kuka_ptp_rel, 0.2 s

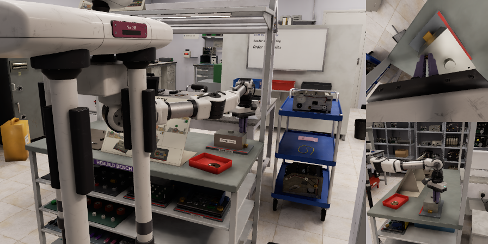R joints 45 88 -77 44 79 -98 122, 874 -276 94, -1 0 -100, -83 55 0, 8. Torso joints 661. Base. Camera -595 -588 514, 89 38 -25, 40 -92 1

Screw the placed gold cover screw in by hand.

PTP_REL {A1 -0.47, A2 -0.39, A3 1.37, A4 -0.65, A5 -1.33, A6 -0.74, A7 24.89}
GRIP(0.0)
SET_torso({t1 -1.1})
